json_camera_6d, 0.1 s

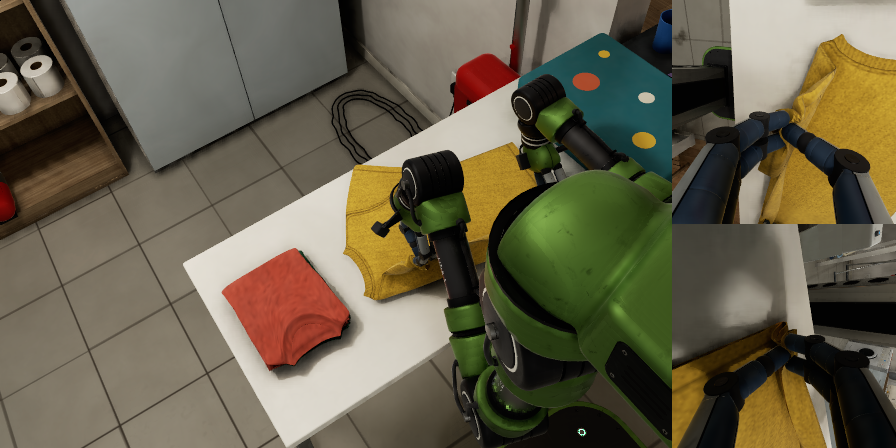R 444 -28 1325, 35 93 11, 12 7 -99, 0, tips 0 -4 145, 12 9 146, -12 7 146. L 153 54 1197, 19 72 67, -48 -53 70, 0, tips 0 6 144, 12 -4 145, -12 -4 145. Base. Camera 1136, -12 -58 -81
{"right": {"position": [0.444, -0.028, 1.325], "rotation": [0.929, -0.360, 0.087, 0.122, 0.075, -0.990], "gripper": 0.000, "thumb": [0.000, -0.004, 0.145], "index": [0.012, 0.009, 0.146], "middle": [-0.012, 0.007, 0.146]}, "left": {"position": [0.153, 0.054, 1.197], "rotation": [-0.857, 0.453, -0.245, -0.478, -0.526, 0.703], "gripper": 0.000, "thumb": [0.000, 0.006, 0.144], "index": [0.012, -0.004, 0.145], "middle": [-0.012, -0.004, 0.145]}, "base": [0.000, 0.000, 0.000]}

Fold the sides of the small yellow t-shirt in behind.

{"right": {"position": [0.444, -0.028, 1.326], "rotation": [0.929, -0.360, 0.088, 0.122, 0.075, -0.990], "gripper": 0.000, "thumb": [0.000, 0.024, 0.126], "index": [0.012, -0.014, 0.135], "middle": [-0.012, -0.016, 0.134]}, "left": {"position": [0.152, 0.053, 1.206], "rotation": [-0.859, 0.446, -0.251, -0.470, -0.494, 0.732], "gripper": 0.000, "thumb": [0.000, -0.020, 0.127], "index": [0.012, 0.018, 0.133], "middle": [-0.012, 0.017, 0.133]}, "base": [0.000, 0.000, 0.000]}
